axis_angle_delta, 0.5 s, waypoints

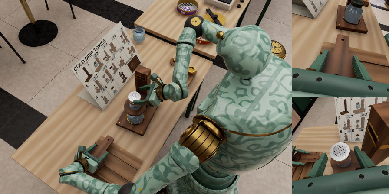R 435 132 239, 76 30 -57, 37 -93 1, 71. L 447 405 57, 14 -81 -57, -99 -17 0, 63. Base. Camera 16 566 1144, 36 -41 -84, -75 -66 0

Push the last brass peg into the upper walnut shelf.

right position: -2.4 -10.0 0.0; rotation: -0.22 0.45 0.87 14.7; gripper: 3.3
left position: 1.2 -5.0 10.6; rotation: -0.19 0.20 0.96 0.2; gripper: 4.9
base: 0.0 0.0 0.0
